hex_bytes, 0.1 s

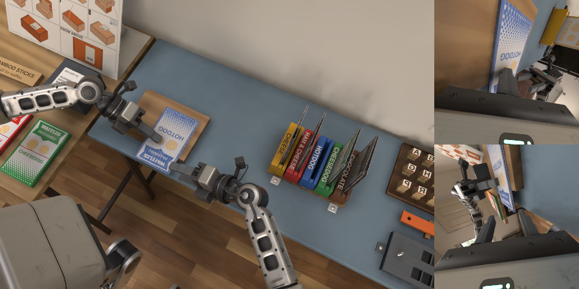R -98 851 306, -84 35 42, 31 94 -16, 50. L -166 870 411, 72 59 -35, 53 -80 -28, 0. Base. Camera 906, 0 91 41, 100 0 0

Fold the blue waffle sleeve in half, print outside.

80080E80882E7FF8038C1800800800800800800FFF800800800
